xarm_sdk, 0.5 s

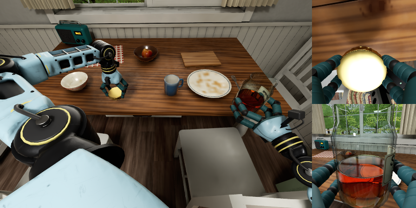R 564 76 236, 47 88 1, 88 -47 0, 73, tips 19 -45 131, 19 44 131, -19 44 131, -19 -44 131. L 337 564 95, 0 1 -100, 60 -80 -1, 59, tips 19 34 130, 19 -41 131, -19 -42 131, -19 36 131. Camera 138 59 587, 44 48 -76, 72 -69 -2
right.set_servo_cartesian([564.1, 75.6, 236.1, 27.5, -89.6, -145.7])
right.set_gripper_position(552)
right.move_thumb(18.5, -44.6, 130.6)
right.move_index(18.6, 44.2, 131.2)
right.move_middle(-18.6, 43.6, 131.2)
right.move_ring(-18.6, -44.2, 131.3)
left.set_servo_cartesian([336.9, 564.3, 95.3, -179.7, -0.2, 36.5])
left.set_gripper_position(446)
left.move_thumb(19.4, 33.8, 130.2)
left.move_index(18.6, -41.0, 131.2)
left.move_middle(-18.6, -42.3, 131.1)
left.move_ring(-18.6, 35.5, 130.8)

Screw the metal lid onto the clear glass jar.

right.set_servo_cartesian([564.8, 75.2, 237.0, 32.4, -89.5, -150.7])
right.set_gripper_position(439)
right.move_thumb(18.6, -10.1, 123.9)
right.move_index(18.6, -8.0, 115.3)
right.move_middle(-18.6, -7.9, 114.7)
right.move_ring(-18.6, 7.3, 115.2)
left.set_servo_cartesian([386.0, 455.9, 162.8, -179.6, 0.2, 62.2])
left.set_gripper_position(335)
left.move_thumb(18.6, 2.3, 119.8)
left.move_index(18.6, 10.0, 112.3)
left.move_middle(-18.6, 8.7, 113.2)
left.move_ring(-18.6, -12.1, 110.0)
